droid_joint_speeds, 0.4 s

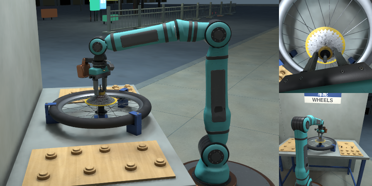R joints 19 -2 103 0 79 30, 602 -184 149, -1 0 -100, 75 66 0, 52. Camera 884 1357 601, -29 -92 -28, -95 30 0

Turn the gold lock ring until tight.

[0.00, 0.00, 0.00, -0.01, 0.00, -1.23, 0.53]
